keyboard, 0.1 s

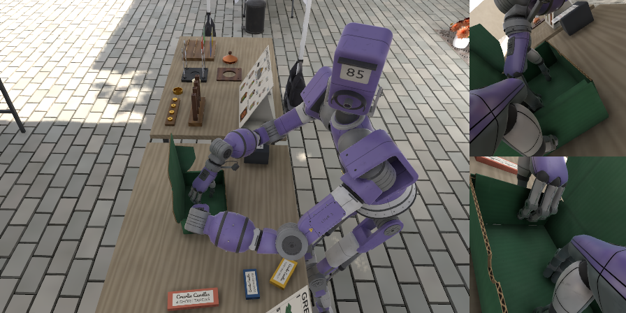R -105 1090 948, 0 100 1, -71 0 -70, 45, tips 14 15 124, 20 76 125, 4 75 125, -13 77 122. L -98 1069 802, 0 100 9, 9 9 -99, 9, tips 15 -36 123, 21 -60 124, 4 -60 124, -12 -61 120. Base. Camera 1108, 1 67 74, 100 -1 0

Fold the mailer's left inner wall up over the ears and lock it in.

R> x15 L> f2 k3 x9
